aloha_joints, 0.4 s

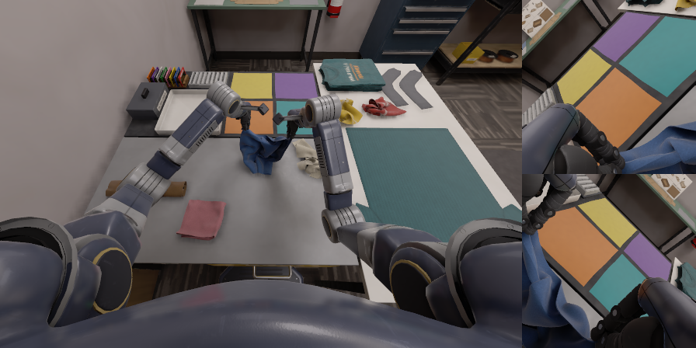R joints 2 33 -15 93 6 -87 6, 564 -115 942, 0 0 -100, 99 17 0, 0, tips 15 42 126, 26 47 125, 6 52 127, -10 43 56, -22 42 51. L joints 17 53 -57 77 27 -75 29, 613 61 935, 0 0 -100, -98 20 0, 0, tips 14 -41 124, 22 -45 124, 6 -48 126, -11 -42 56, -22 -42 51. Torso joints 608. Base. Head 0 60. Camera 101 0 1452, 50 0 -87, 0 -100 0
[0.301, 0.933, -0.992, 1.346, 0.463, -1.304, 0.513, 0.00, 0.014, -0.041, 0.124, 0.022, -0.045, 0.124, 0.006, -0.048, 0.126, -0.011, -0.042, 0.056, -0.022, -0.042, 0.051, 0.034, 0.568, -0.267, 1.623, 0.100, -1.521, 0.100, 0.00, 0.015, 0.042, 0.126, 0.026, 0.047, 0.125, 0.006, 0.052, 0.127, -0.010, 0.043, 0.056, -0.022, 0.042, 0.051, 0.608, 0.000, 0.000, 0.000, 0.002, 1.048]

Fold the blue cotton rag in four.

[0.302, 0.921, -0.995, 1.339, 0.455, -1.289, 0.510, 0.00, 0.017, -0.064, 0.114, 0.020, -0.036, 0.120, 0.005, -0.037, 0.119, -0.011, -0.043, 0.056, -0.021, -0.041, 0.051, 0.034, 0.555, -0.267, 1.616, 0.096, -1.502, 0.098, 0.00, 0.018, 0.070, 0.114, 0.020, 0.036, 0.120, 0.005, 0.037, 0.119, -0.010, 0.043, 0.056, -0.021, 0.041, 0.051, 0.653, 0.000, 0.000, 0.000, 0.004, 1.047]
